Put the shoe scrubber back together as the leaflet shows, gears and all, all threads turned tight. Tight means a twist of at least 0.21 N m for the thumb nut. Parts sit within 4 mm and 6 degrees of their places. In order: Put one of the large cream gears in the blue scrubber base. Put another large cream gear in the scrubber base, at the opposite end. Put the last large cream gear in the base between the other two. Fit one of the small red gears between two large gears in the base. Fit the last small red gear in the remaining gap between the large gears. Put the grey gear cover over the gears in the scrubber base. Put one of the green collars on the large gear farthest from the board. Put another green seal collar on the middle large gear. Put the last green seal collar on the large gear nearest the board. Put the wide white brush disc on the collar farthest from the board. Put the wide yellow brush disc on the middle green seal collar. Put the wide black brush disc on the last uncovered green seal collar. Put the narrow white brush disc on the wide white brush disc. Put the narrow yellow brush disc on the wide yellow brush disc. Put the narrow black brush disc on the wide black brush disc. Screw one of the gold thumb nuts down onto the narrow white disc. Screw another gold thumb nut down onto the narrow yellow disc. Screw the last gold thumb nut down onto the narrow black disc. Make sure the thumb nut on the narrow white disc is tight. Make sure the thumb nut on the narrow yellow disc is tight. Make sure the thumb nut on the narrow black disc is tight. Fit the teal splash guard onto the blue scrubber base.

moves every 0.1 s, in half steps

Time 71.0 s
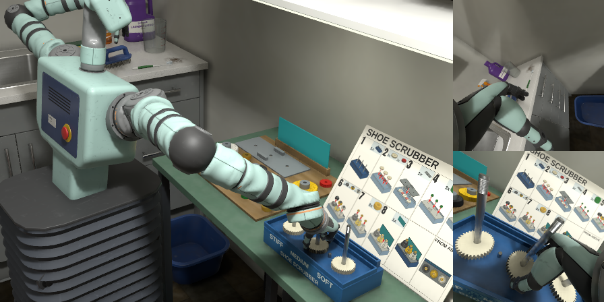C527 R565697519489596527592500539038t513505604i513572606m505538553e489617482 L413630731500600500480500402081t513510603i518411604m503410605e338606694

R496422501t500498500m500498506
R497396504m500499506
R500392520498498500500m500500505e476472497
R503404546496496499500m500500504
R506442579495494497500
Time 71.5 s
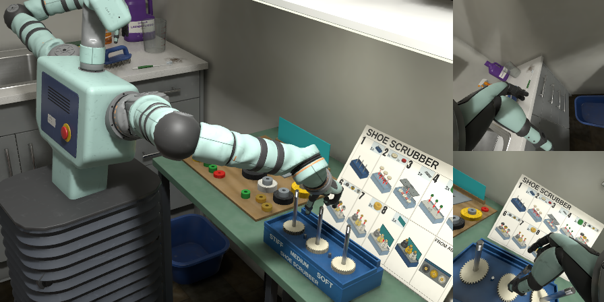C527 R565673524490596525592500540041t513502604i513576606m505537561e483609481 L413630731500600500480500402081t513510603i518411604m503410605e338606694

R508480608493490494500
R510494620491488494500
R509496622491488494500
R507496622491490494500
R508498620489490492500
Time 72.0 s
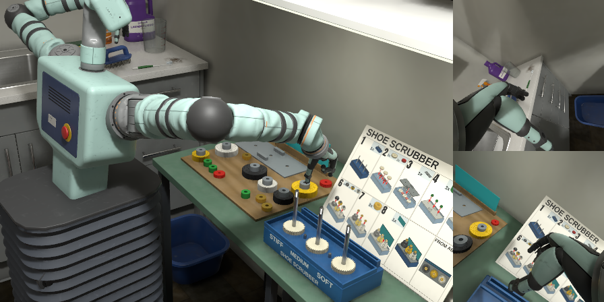C527 R568670556492599515587500549041t513502604i513576606m505536562e500605490 L413631731500600500480500402081t513510603i518411604m503410605e338606694

R512502619489488492500
R517506618489488492500
R521510617489490492500
R527514616491492492500e578524590
R534522611491490492500
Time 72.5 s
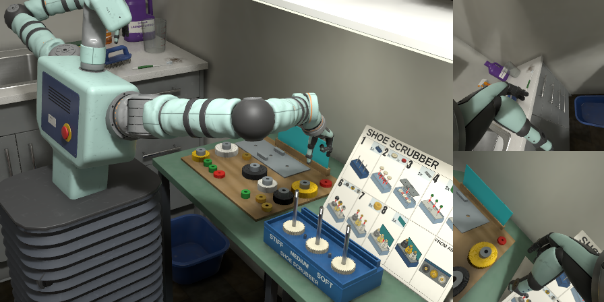C527 R573673585497600505582500558041t513503604i513576606m505536562e522612509 L413631731500600500480500402081t513510603i518411604m503410605e337606693

R539530606491490492500
R543544599489490492500
R541558588489490492500
R532574564493494493500
R521586537
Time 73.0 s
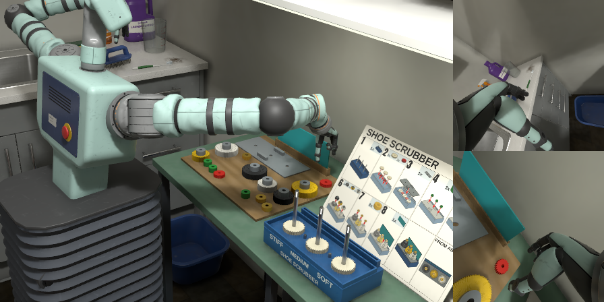C527 R585689614503600495576501565041t513503604i513576606m505536562e535623536 L413631731500600500480500402081t513510603i518411604m503410605e337606693

R509572514
R504548499500498498500
R501526494
R499510496
R500502498
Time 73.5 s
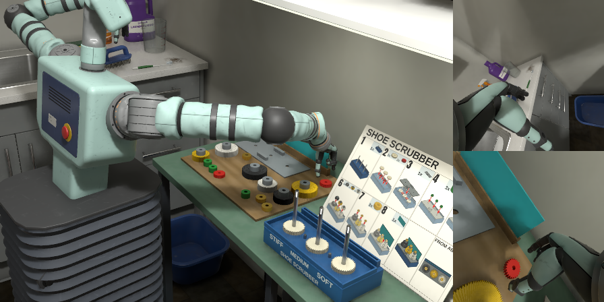C527 R586701616504600495575500566041t513503604i513576606m505536562e536630541 L413630731500600500480500402081t513510603i518411604m503410605e337606693

hold
hold
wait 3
R498496498t500505500i500496500
R498496498500502500500
Ri500496500
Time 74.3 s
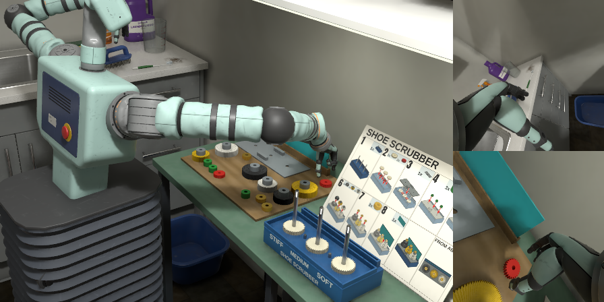C527 R587701616504600495576500565037t513506604i513574606m505536562e536630541 L413631731500600500480500402081t513510603i518411604m503410605e337606693

R498500498t500504500i500496500
R499516496i500496500e501508506
R501532494500500498500t500499500i500500499e502514511
R503536495t500504500i500496500
R500532498t500501500i500498500
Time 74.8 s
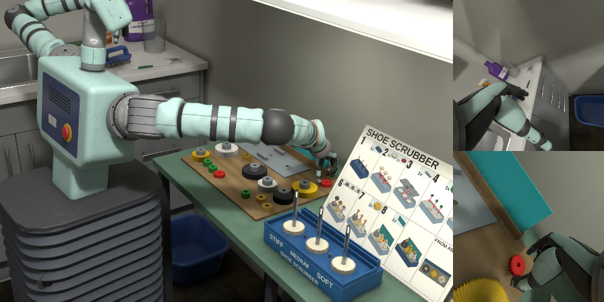C527 R587706615505600495576500565032t513508604i513570605m505536562e536633542 L413631731500600500480500402081t513510603i518411604m503410605e337606693

R498520498t500503500i500496500
R498508498t500501500i500499500
Ri500501500
hold
Ri500501500
hold
Rt500503500i500497500
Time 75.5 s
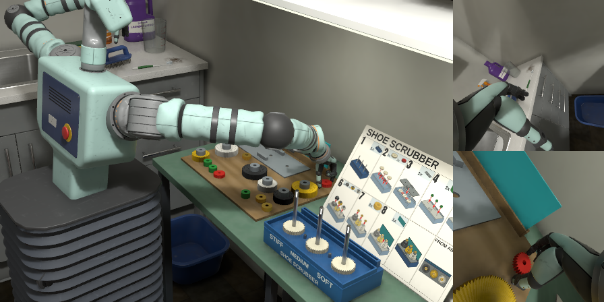C527 R587711615505600495576500565029t513511604i513568605m505536562e536635543 L413631731500600500480500402081t513510603i518411604m503410605e337606693

Rt500505500i500495500
Ri500495500
Rt500504500i500495500
R498496498t500504500i500495500
Rt500504500i500495500
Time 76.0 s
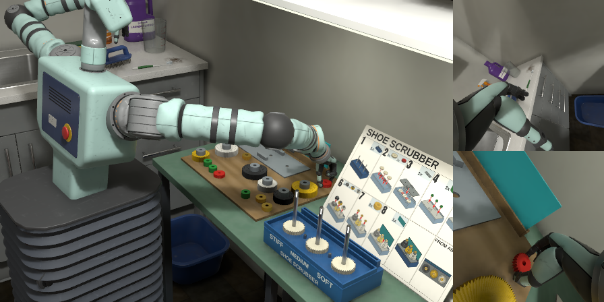C527 R587711615505600495576500565020t513516605i513562605m505536562e536635543 L413631731500600500480500402081t513510603i518411604m503410605e337606693

Rt500504500i500495500
hold
Rt500509498i501491498m500500498
Rt501514496i502486496m500500497
R498494498t501515496i502485496
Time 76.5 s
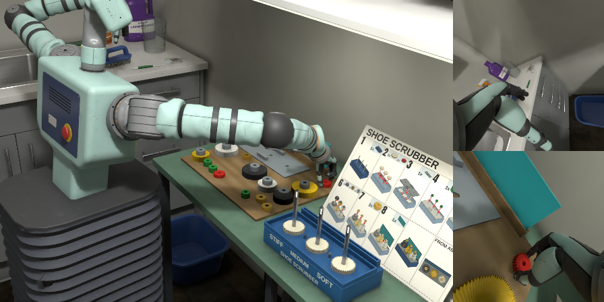C527 R587711615505600495576500565018t513518604i513560605m505536560e536635543 L413631731500600500480500402081t513510603i518411604m503410605e337606693

R497476495t501516496i502484496m500500497
R492452490m500500497
R479430471
R468416448500502500500m500500497
R459414432
